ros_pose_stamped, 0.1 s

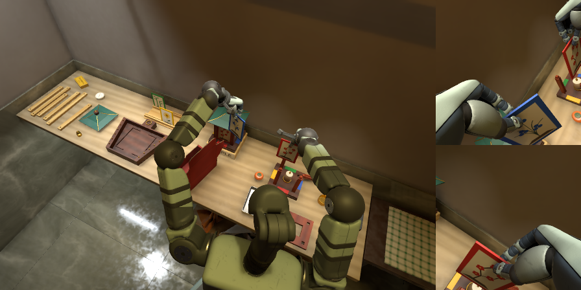R 578 -66 356, 7 21 -98, 95 -31 0, 0, tips 13 31 105, 14 44 105, 5 37 59, -8 35 52. L 584 178 431, -9 -20 -98, -87 50 -2, 0, tips 12 -33 104, 14 -46 105, 6 -36 59, -8 -34 53. Base. Camera -162 74 1204, 60 14 -79, 27 -96 3
right_pose: {position: {x: 0.5778, y: -0.0663, z: 0.3562}, orientation: {x: -0.804, y: -0.585, z: -0.089, w: 0.066}}
right_gripper: {position: 0.0000}
right_thumb: {thumb_x: 0.0125, thumb_y: 0.0315, thumb_z: 0.1047}
right_index: {index_x: 0.0140, index_y: 0.0441, index_z: 0.1053}
right_middle: {middle_x: 0.0054, middle_y: 0.0368, middle_z: 0.0592}
right_ring: {ring_x: -0.0084, ring_y: 0.0348, ring_z: 0.0523}
left_pose: {position: {x: 0.5841, y: 0.1782, z: 0.4306}, orientation: {x: 0.497, y: -0.861, z: 0.063, w: 0.087}}
left_gripper: {position: 0.0000}
left_thumb: {thumb_x: 0.0125, thumb_y: -0.0334, thumb_z: 0.1044}
left_index: {index_x: 0.0136, index_y: -0.0459, index_z: 0.1054}
left_middle: {middle_x: 0.0055, middle_y: -0.0364, middle_z: 0.0593}
left_ring: {ring_x: -0.0085, ring_y: -0.0337, ring_z: 0.0529}
base: {forward: 0.0000, left: 0.0000, turn_left: 0.000}

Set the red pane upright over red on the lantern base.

right_pose: {position: {x: 0.5781, y: -0.0658, z: 0.3561}, orientation: {x: -0.804, y: -0.585, z: -0.088, w: 0.065}}
right_thumb: {thumb_x: 0.0127, thumb_y: 0.0342, thumb_z: 0.1041}
right_index: {index_x: 0.0144, index_y: 0.0414, index_z: 0.1043}
right_middle: {middle_x: 0.0057, middle_y: 0.0367, middle_z: 0.0597}
right_ring: {ring_x: -0.0084, ring_y: 0.0348, ring_z: 0.0522}
left_pose: {position: {x: 0.5848, y: 0.1788, z: 0.4303}, orientation: {x: 0.496, y: -0.861, z: 0.064, w: 0.087}}
left_thumb: {thumb_x: 0.0131, thumb_y: -0.0362, thumb_z: 0.1036}
left_index: {index_x: 0.0137, index_y: -0.0437, index_z: 0.1052}
left_middle: {middle_x: 0.0055, middle_y: -0.0364, middle_z: 0.0592}
left_ring: {ring_x: -0.0085, ring_y: -0.0337, ring_z: 0.0536}
base: {forward: -0.0046, left: -0.0177, turn_left: -0.003}
